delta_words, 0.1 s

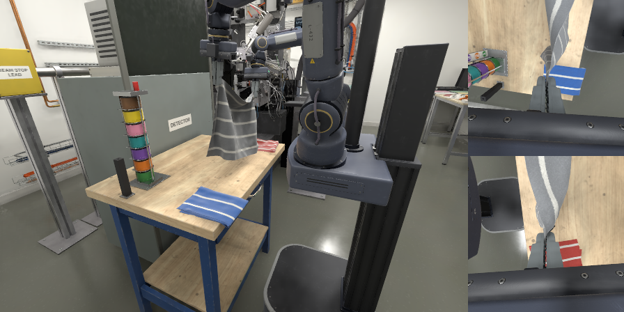R 95 113 1056, -12 96 -24, -90 0 45, 2. L -58 33 774, -10 99 12, 89 14 -43, 2. Base. Camera 1247, -1 37 93, 100 3 0

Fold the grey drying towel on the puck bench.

R right 10 up 14 away 5 tipaway 8 tipright 4 close 2 L right 7 down 12 near 10 tipnear 1 tipright 3 close 1 B500500500
